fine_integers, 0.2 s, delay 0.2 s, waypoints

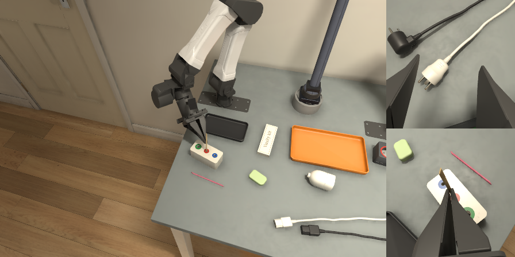R 316 -305 90, 57 53 -63, 69 -72 1, 3. L 308 340 117, 64 -26 -72, -53 -83 -16, 75. Camera 748 -175 744, -57 -22 -80, -30 95 -5
31552,-30536,8986,-23942,-9623,-11542,256,30810,33991,11725,27257,-8822,11448,7500

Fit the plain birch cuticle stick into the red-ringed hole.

31551,-30537,7586,-23948,-9638,-11438,0,30811,33992,11727,27256,-8822,11449,7500
